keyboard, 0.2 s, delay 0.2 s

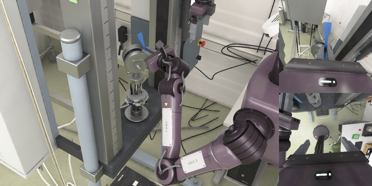R 229 751 1156, 0 100 0, 54 0 84, 110. L 26 843 1140, -51 23 83, 80 -22 56, 10. Camera 1287, 0 69 73, 100 0 0

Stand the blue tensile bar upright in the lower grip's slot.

L> a16 r11 w21 i1 e7 j5 x10
